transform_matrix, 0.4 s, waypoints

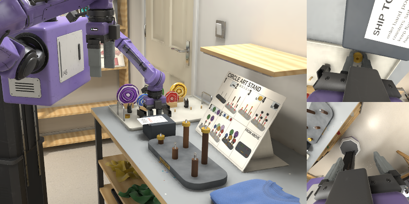R 336 -255 429, 0 0 -100, 0 -100 0, 94. L 315 443 21, 0 0 -100, -82 -57 0, 27. Base. Camera 707 -1243 665, -22 93 -30, 97 23 0
right matrix: 1.000 -0.001 0.000 0.336 -0.001 -1.000 0.000 -0.255 0.000 0.000 -1.000 0.429; gripper: 0.094
left matrix: 0.573 -0.819 -0.001 0.315 -0.819 -0.573 0.003 0.443 -0.003 -0.001 -1.000 0.021; gripper: 0.027
base: 0.000 0.000 0.000

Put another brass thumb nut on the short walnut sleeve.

right matrix: 1.000 0.000 0.000 0.336 0.000 -1.000 0.000 -0.255 0.000 0.000 -1.000 0.429
left matrix: 0.670 -0.742 -0.002 0.327 -0.742 -0.670 -0.004 0.419 0.002 0.005 -1.000 0.143; gripper: 0.019
